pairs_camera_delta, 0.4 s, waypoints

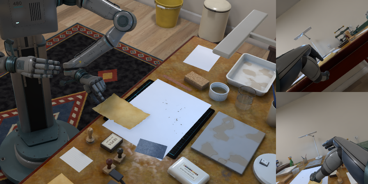R -323 -106 1406, 88 5 47, 46 10 -88, 93, tips 15 -10 122, 21 103 119, 4 105 123, -13 105 119, -28 101 98. L -172 33 1659, 49 87 3, -53 28 80, 21, tips 15 -18 122, 16 -73 123, 6 -36 87, -9 -32 79, -18 -33 70. Camera 1104, 7 -77 -64

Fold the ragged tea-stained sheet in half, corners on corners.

R: position x=+0 y=+0 z=+0 | L: position x=+2 y=+8 z=-5 rotation rx=-5.4 ry=+3.7 rz=-5.1 grip=-4 thumb thumb_x=+0 thumb_y=-4 thumb_z=-1 index index_x=-1 index_y=+2 index_z=+0 middle middle_x=+0 middle_y=+0 middle_z=+1 ring ring_x=+0 ring_y=+0 ring_z=-1 little little_x=+0 little_y=+0 little_z=+1
